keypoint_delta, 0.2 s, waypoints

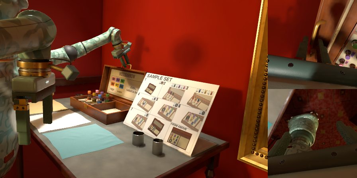R -209 191 465, 0 100 0, 1 0 -100, 110. L -42 115 1396, 39 86 33, -65 51 -57, 21. Base. Camera 1200, 1 19 98, 100 -5 0

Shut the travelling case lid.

L501502500500499501500499501 B500500500
